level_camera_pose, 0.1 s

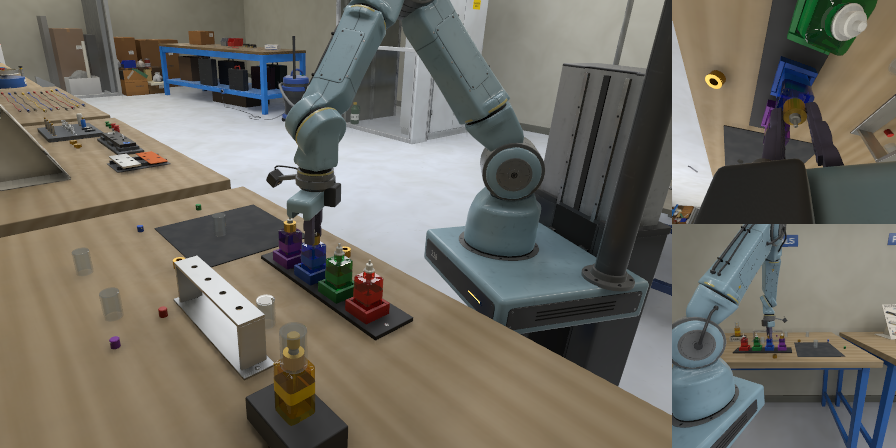R -32 354 785, 0 100 1, -34 1 -94, 22. Base. Camera 448, 1 40 92, 100 -2 0
R492588446500600501466501406022 B500500500

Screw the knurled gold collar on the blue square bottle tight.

R493589446500600501436501423013
